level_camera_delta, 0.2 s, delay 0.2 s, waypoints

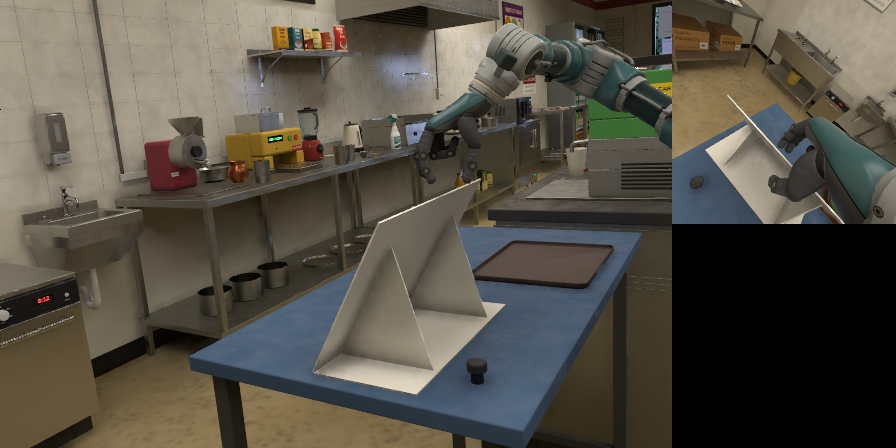R 174 132 986, -7 99 -10, -97 -5 23, 42, tips 15 18 124, 23 75 125, 6 75 125, -10 40 66, -21 39 59. Base. Camera 440, -2 20 98, 100 9 0

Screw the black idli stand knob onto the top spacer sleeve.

R503537413506482497499t500501500i500500500m500500500r500500500l500500500 B500500500
